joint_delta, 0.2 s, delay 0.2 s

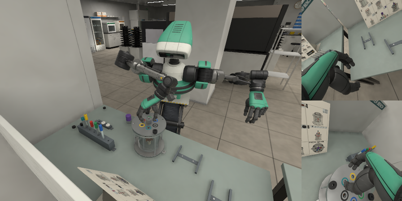R joints 129 12 -109 89 93 -107 136, 510 -48 266, 1 0 -100, 38 -93 0, 41, tips 15 19 124, 24 75 125, 7 75 125, -10 40 66, -22 40 59. L joints 120 122 -86 132 90 -77 11, 340 441 263, 0 -1 -100, -100 -1 0, 46, tips 15 -16 124, 24 -77 125, 6 -77 125, -10 -40 66, -22 -39 60. Torso joints 214. Base. Camera 1032 128 703, -82 -26 -51, -29 96 -1

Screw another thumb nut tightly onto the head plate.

R595710438676447571352499t500500500i500499500m500500500r500500500l500500500 L500499501500500499501499t500500500i500500500r500500500l500500500 B500500500
